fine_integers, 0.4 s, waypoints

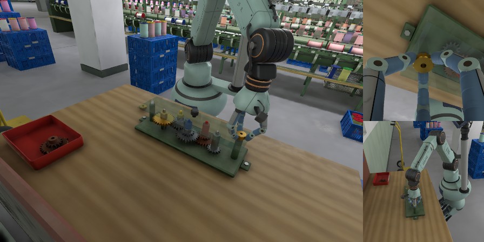R 349 374 112, 0 0 -100, -3 -100 0, 25, tips 0 -20 146, 17 11 145, -18 10 146. Base. Camera 841 449 446, -72 -42 -55, -54 84 8
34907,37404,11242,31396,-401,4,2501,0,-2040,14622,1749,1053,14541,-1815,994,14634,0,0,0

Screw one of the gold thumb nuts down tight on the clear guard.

34889,37414,11213,31010,4969,17,3448,0,-2452,14652,2134,1239,14575,-2124,1216,14660,-40,13,0
